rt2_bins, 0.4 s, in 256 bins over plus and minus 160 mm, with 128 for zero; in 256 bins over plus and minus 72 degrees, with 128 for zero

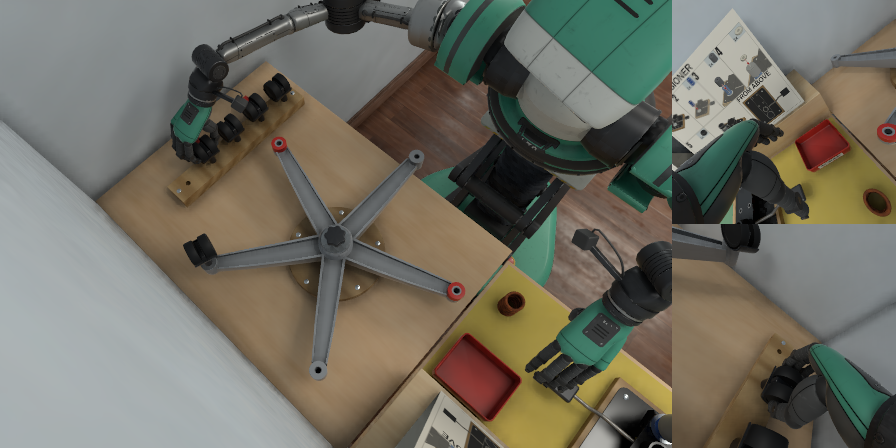R 592 -560 63, -2 1 -100, 100 0 -2, 41, tips 16 18 124, 21 75 125, 4 75 125, -13 74 122, -27 73 109. L 474 252 220, 0 0 -100, -100 0 0, 96, tips 15 12 123, 21 -106 124, 4 -106 125, -13 -107 122, -28 -104 102. Base. Camera 797 84 1038, -26 -27 -92, -69 73 -2

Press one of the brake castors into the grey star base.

0 127 137 165 128 128 128 184 128 130 127 128 126 127 128 125 128 128 128 128 128 126 128 128 128 128 128 128 128 0 128 128 128 128 128 128 128 128 128 128 128 128 128 128 128 128 128 128
